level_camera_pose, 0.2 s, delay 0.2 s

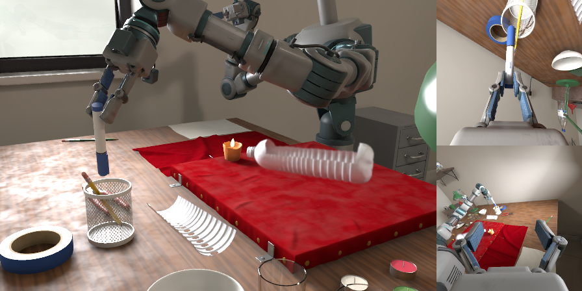R 6 -9 1534, -52 7 -85, -81 27 52, 96. L -187 148 686, -37 78 -50, 91 18 -38, 16. Base. Camera 1124, 0 29 96, 100 -1 0
R502498633448507415419527552096 L453537422463578450591518462016 B500500500

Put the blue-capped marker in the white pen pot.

L454536417475578443592500460000
